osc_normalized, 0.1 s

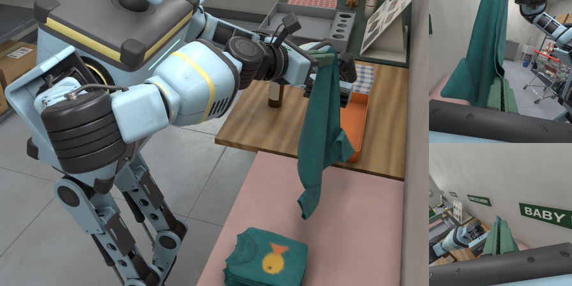R 518 -42 1291, 63 75 -18, 76 -65 -5, 3. L 502 52 1105, -17 -98 -8, -98 17 0, 3. Base. Camera 599 -904 1703, -28 75 -60, 94 35 0

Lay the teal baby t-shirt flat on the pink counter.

[0.006, 0.001, -0.014, -0.022, 0.039, -0.104, 1.00, 0.011, 0.042, 0.020, 0.050, -0.019, 0.033, 1.00, 0.000, 0.000, 0.000]
